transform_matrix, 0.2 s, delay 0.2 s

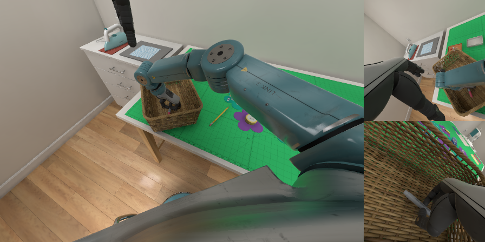R 539 -95 24, 6 16 -99, -40 -90 -17, 1, tips 18 34 106, 18 57 108, 6 44 65. L 462 -14 401, 0 0 -100, -100 0 0, 96, tips 15 12 123, 21 -106 124, 4 -106 125. Camera 135 -23 497, 55 -18 -82, -32 -95 0
right matrix: 0.913 -0.403 0.064 0.539 -0.408 -0.899 0.158 -0.095 -0.007 -0.171 -0.985 0.024; gripper: 0.001; thumb: 0.018 0.034 0.106; index: 0.018 0.057 0.108; middle: 0.006 0.044 0.065
left matrix: 0.000 -1.000 0.000 0.462 -1.000 0.000 0.000 -0.014 0.000 0.000 -1.000 0.401; gripper: 0.096; thumb: 0.015 0.012 0.123; index: 0.021 -0.106 0.124; middle: 0.004 -0.106 0.125

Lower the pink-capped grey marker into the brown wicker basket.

right matrix: 0.913 -0.401 0.069 0.539 -0.407 -0.899 0.159 -0.095 -0.002 -0.174 -0.985 0.011; gripper: 0.000; thumb: 0.018 0.036 0.105; index: 0.019 0.053 0.106
left matrix: -0.001 -1.000 0.000 0.462 -1.000 0.001 -0.001 -0.014 0.001 0.000 -1.000 0.401
